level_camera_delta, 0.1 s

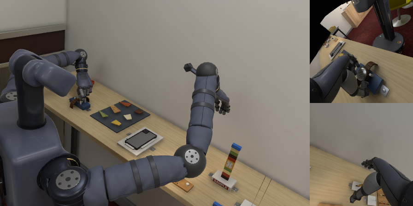R 309 570 989, 0 100 0, 77 0 63, 96, tips 15 -12 123, 21 106 124, 4 106 125, -13 107 122, -28 104 102. L -260 813 1371, 0 100 0, -43 0 90, 30, tips 17 -16 107, 16 -78 108, 6 -43 70, -10 -40 62, -22 -40 55. Camera 855, 8 49 87, 99 -16 0

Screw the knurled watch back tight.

R500500500 L500497500500500500501t499500500i500500500m500499504r500500502l501501503
